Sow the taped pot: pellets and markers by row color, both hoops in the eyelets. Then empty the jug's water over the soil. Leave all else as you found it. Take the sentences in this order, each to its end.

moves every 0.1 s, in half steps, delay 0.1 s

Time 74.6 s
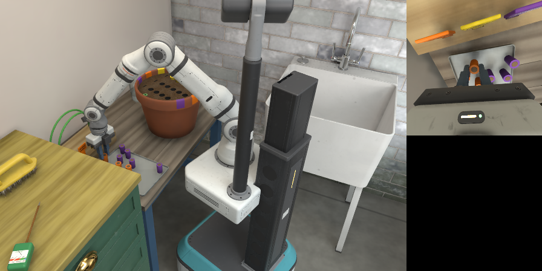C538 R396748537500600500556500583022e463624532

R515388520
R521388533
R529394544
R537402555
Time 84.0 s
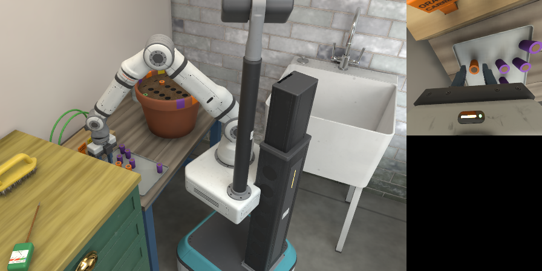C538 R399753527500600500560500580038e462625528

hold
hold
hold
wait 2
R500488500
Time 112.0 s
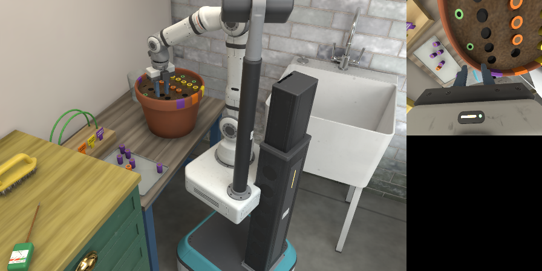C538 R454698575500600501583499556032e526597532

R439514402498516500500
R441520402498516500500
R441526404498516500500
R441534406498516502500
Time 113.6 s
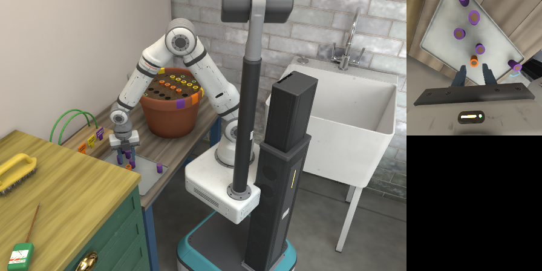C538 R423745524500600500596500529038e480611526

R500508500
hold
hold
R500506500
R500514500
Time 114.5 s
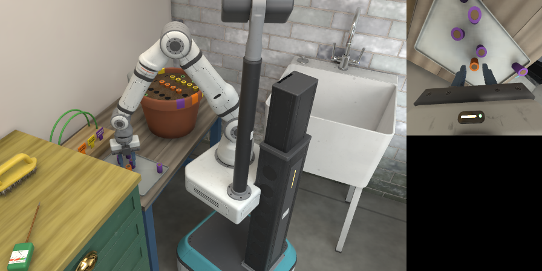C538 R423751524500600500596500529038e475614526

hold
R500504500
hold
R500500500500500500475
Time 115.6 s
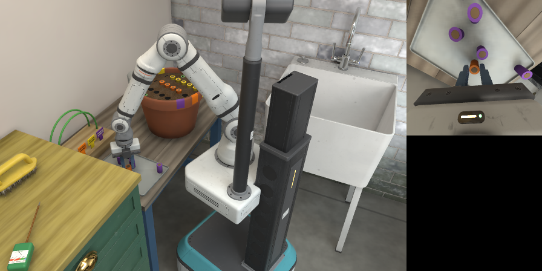C538 R423753524500600500596500529023e473616526

hold
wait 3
R500486500
R502470500
R502440502
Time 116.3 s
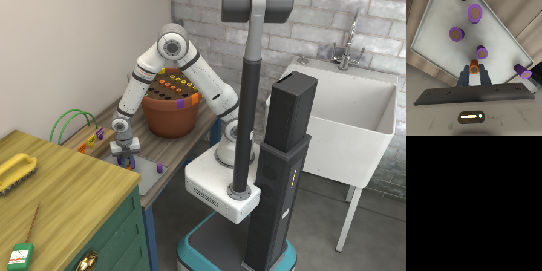C538 R423752524500600500596500529022e474615526

R505418505
R510398515
R520390523
R530392536
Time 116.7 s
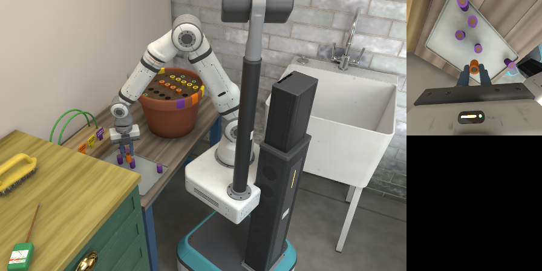C538 R424735526500600500596500529022e485608527

R540398549
R547410560
R552418567
R556426575
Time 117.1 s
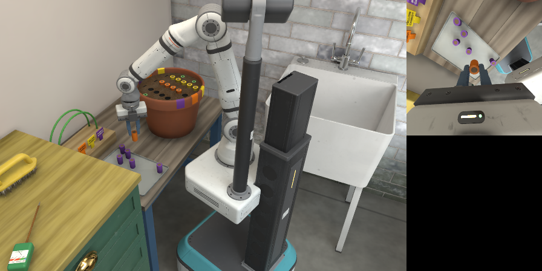C538 R432715536500600500596500529022e505601530

R560432580
R563442584
R565448585
R566452587
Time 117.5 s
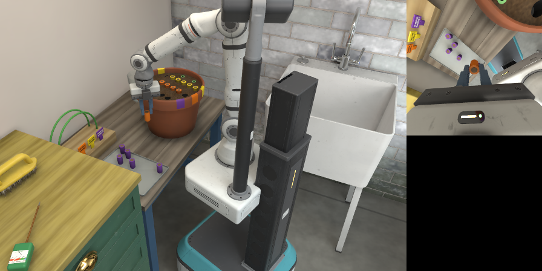C538 R444701552499600500596501529022e522597530

R568454589
R568458591
R568460591
R568464593
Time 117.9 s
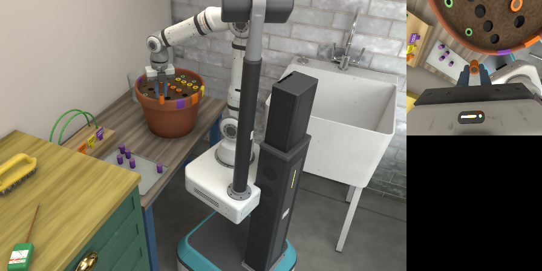C538 R458692570499600499596501529022e532597528

R570470593
R571484595
R568502593
R556532579
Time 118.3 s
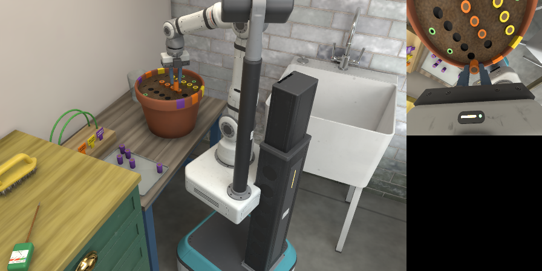C538 R472687588499600499596501529022e534597526

R539556557
R521558529
R508542511
R500522502502498500500
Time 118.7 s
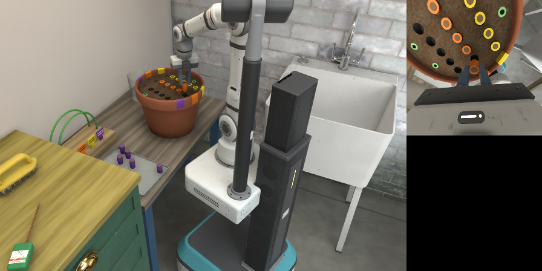C538 R479696598500600499596500529022e530597530

hold
hold
hold
R498506502
R498514502
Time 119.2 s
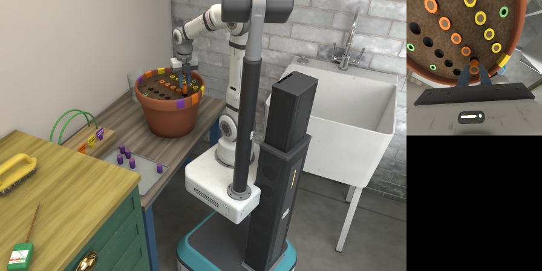C538 R479698598500600500595500530022e529597531

R500526502
R500534500
R500538500
R500536500
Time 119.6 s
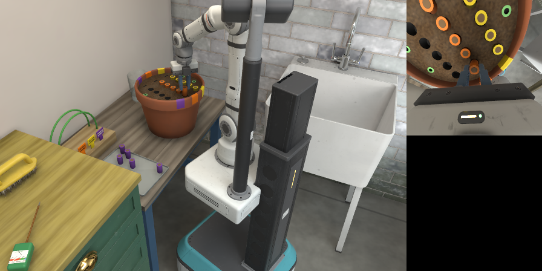C538 R479703598500600500595500530022e528597533

R500532500
R498534500
R498528500
R500522502
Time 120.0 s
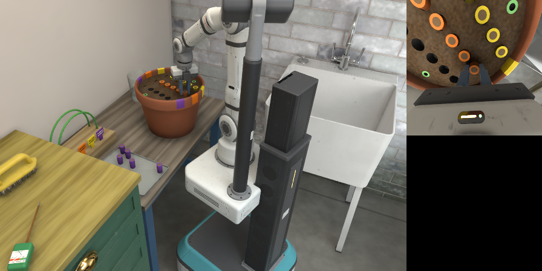C538 R479708598500600500595500530022e526597536

R500518502
hold
hold
R500510500
R500502500500500500510
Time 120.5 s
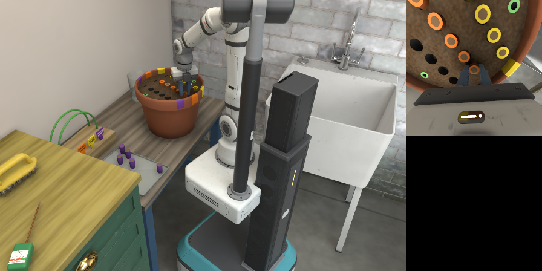C538 R479709598500600500595500530022e525597537

R500500500
hold
hold
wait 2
R500486500
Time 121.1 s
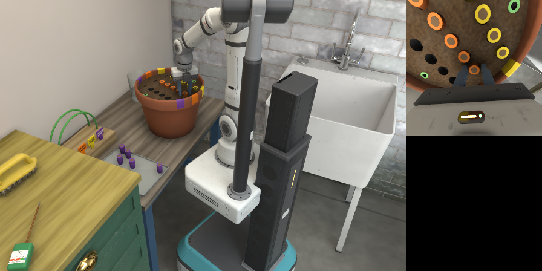C538 R479709598500600500595500530032e526597536

R496474499
R478460487
R456454474500498500500
R429460458500496500500
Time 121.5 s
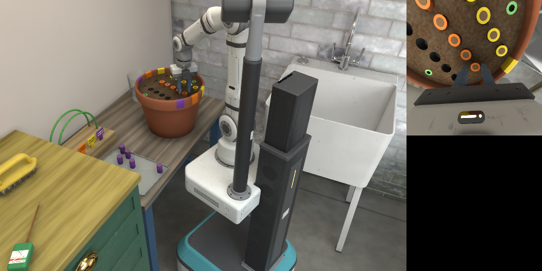C538 R477704597500600500595500530032e527597534

R411474448500496500500
R402488442498496500500
R400496442498496500500
R400500440498494500500
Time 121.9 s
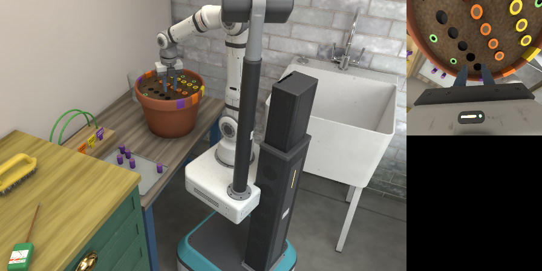C538 R461698588500600500595500532032e525597534

R398502440500494500506
R400506442
R400514442498496502500
R403526444498494502500
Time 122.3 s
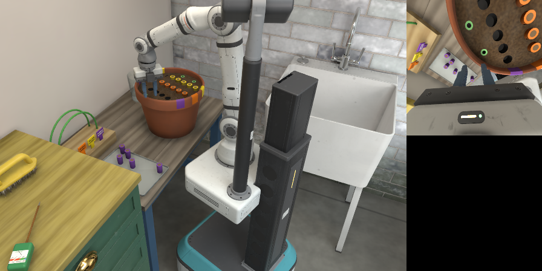C538 R441699576501600501593499536033e515599537

R405540445
R414556450500496502500
R423572457
R438588465498496500500
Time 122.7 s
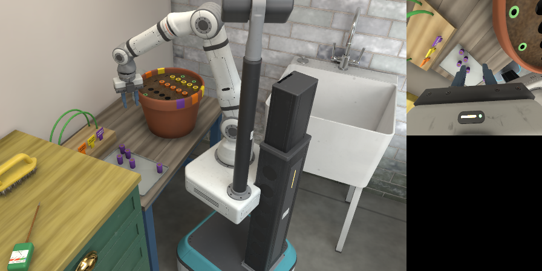C538 R422706564500600501592499538038e500603538

R450600473
R465610483
R478610487
R489604494500500502500
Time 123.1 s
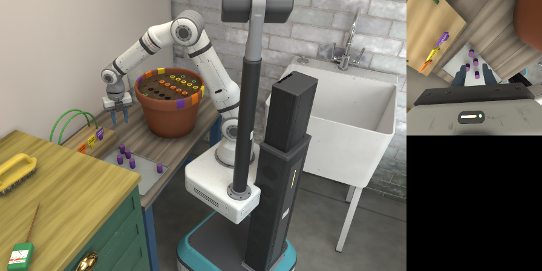C538 R411725558501600500592499540038e484610540

R496592499
R500566500
R500540500
R500518500
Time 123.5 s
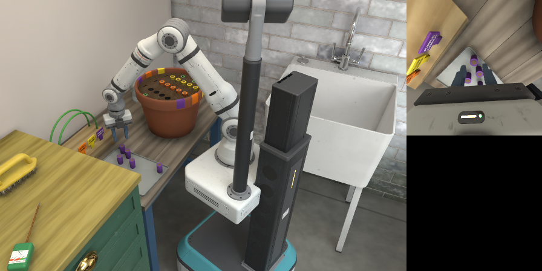C538 R410744558500600500592500540038e473617542

hold
hold
R502500500
hold
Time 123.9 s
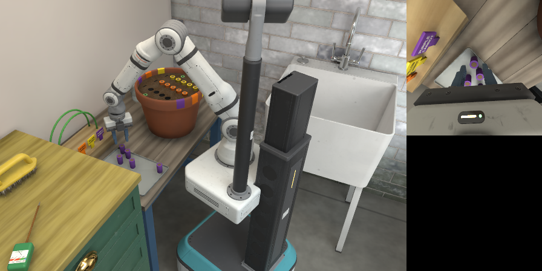C538 R410746558500600500592500540038e472618543

R500500500
hold
R500502500
R500510500
R500520500
R500528498
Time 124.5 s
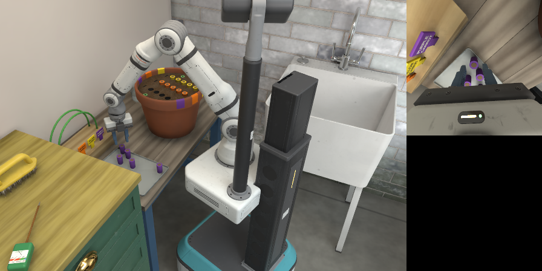C538 R410748558500600500592500540038e471619543

R500530498
R500524500
R500514500
hold
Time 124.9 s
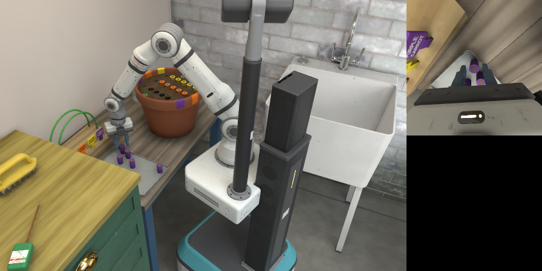C538 R410753558500600500592500540038e468621544

R500500500
R500500500500500500475
hold
hold
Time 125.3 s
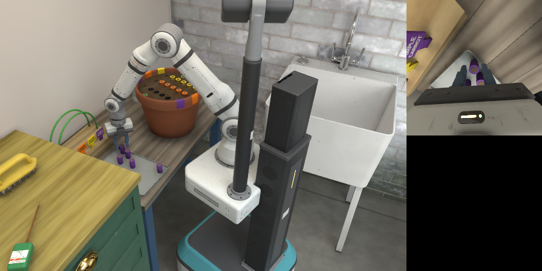C538 R410753557500600500592500540031e468622544

hold
hold
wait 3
R500486500
R500470500
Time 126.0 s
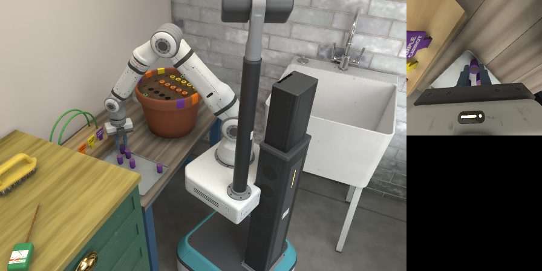C538 R410753557500600500592500540022e468622544

R502440502
R503416504
R505394507
R510386515
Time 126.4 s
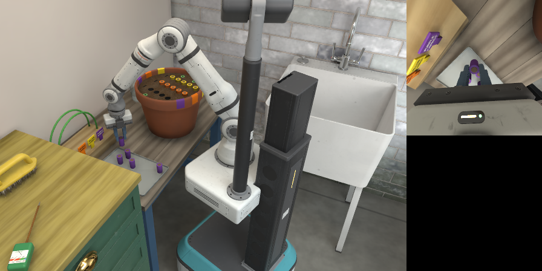C538 R410740558500600500592500540022e474617542

R514384524
R519388534
R525394545
R531398556
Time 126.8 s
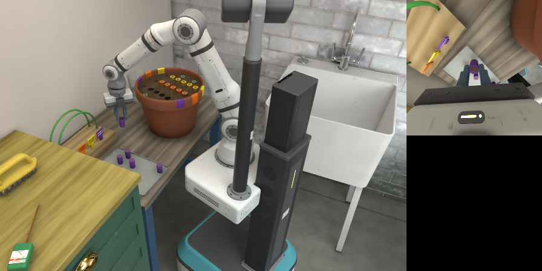C538 R413717563500600500592500540022e487608541

R538408565
R541416573
R545428582
R547434588
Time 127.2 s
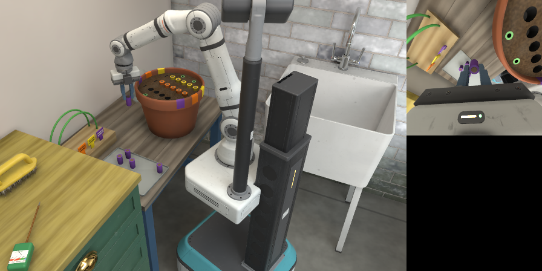C538 R421699577500600500592500540022e499604542

R550446594
R553452597
R553470599
R553490597
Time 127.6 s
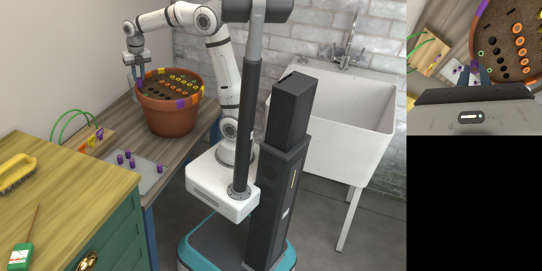C538 R431688596500600499592501540022e505602545

R542528579
R528556554
R514558526
R505540509
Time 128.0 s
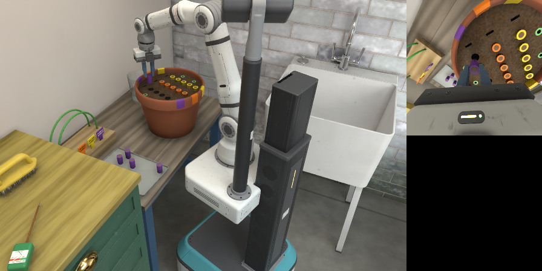C538 R439694610500600499592500540022e505604552

R500520500
R498510498
hold
hold
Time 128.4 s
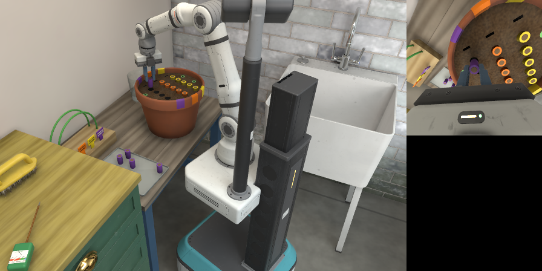C538 R439698611500600500592500540022e504604553

hold
R502506498
R501514496
R499526496
R500534498
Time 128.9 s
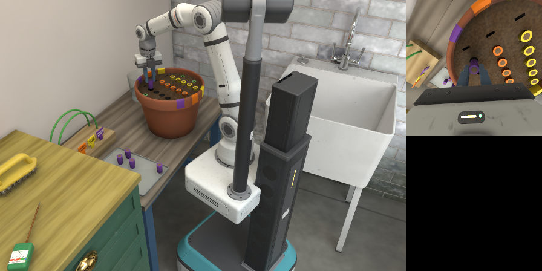C538 R439700610500600500592500540022e503604553

R500540500
R500538502
R500538500
R500534500
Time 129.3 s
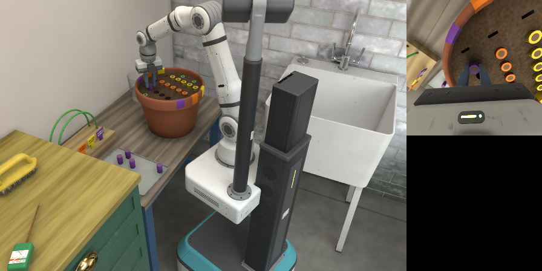C538 R439707610500600500592500540022e502605555

R500528500
R500524500
hold
hold
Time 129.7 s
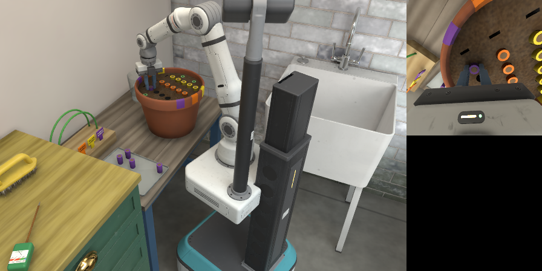C538 R439709610500600500592500540022e500606556

R500512500
R500502498500502500510
R500500498
hold
hold
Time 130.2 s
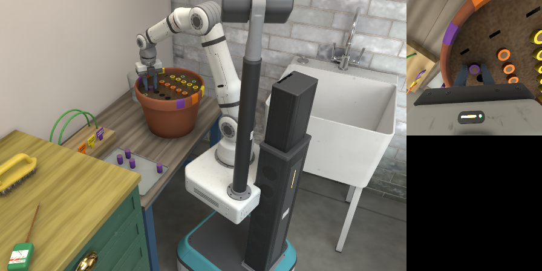C538 R439709610500600500592500539032e501606555

R500498502
hold
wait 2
R500486500
R501472496
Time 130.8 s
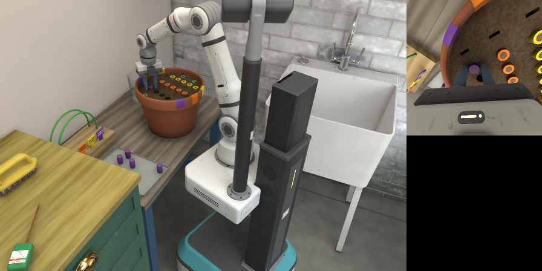C538 R439709610500600500592500539032e501606556

R505454477
R509444452
R515452421
R519472398
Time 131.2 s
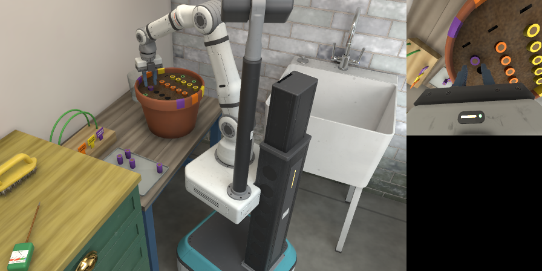C538 R440701606500600500592500539032e505603551

R521492386
R521500384
R521508384
R523512383498500500506
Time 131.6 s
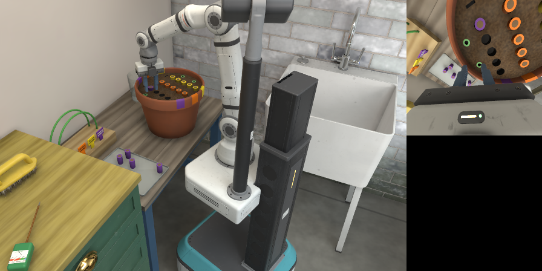C538 R444697585500600501592500539032e515599539

R521518386
R521522386
R520530388
R520540390
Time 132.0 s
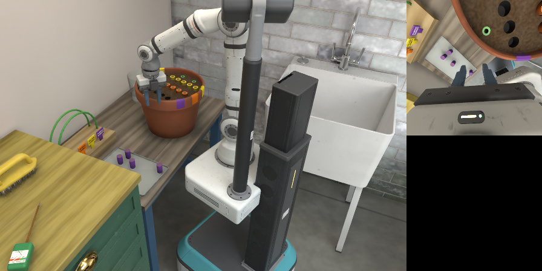C538 R448701561500600501592500539038e525597531

R519552396
R516566403
R514580415
R511592428
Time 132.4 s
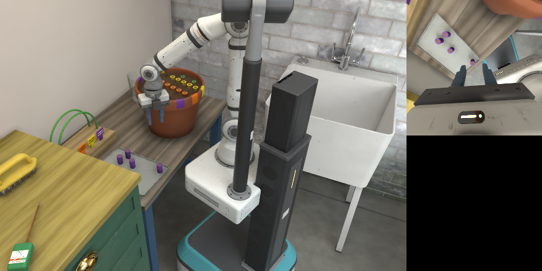C538 R452710540500600501592500539038e527597529

R508602444
R506608461
R503608477
R502596488
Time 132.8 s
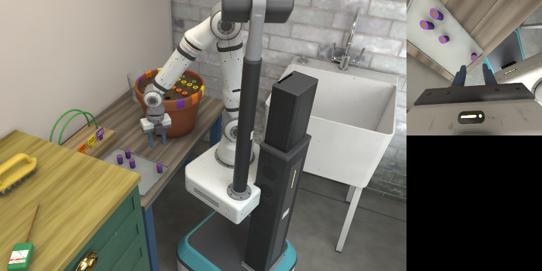C538 R454730528500600501592500539038e513599528

R499568494
R500540498
R500520500
hold
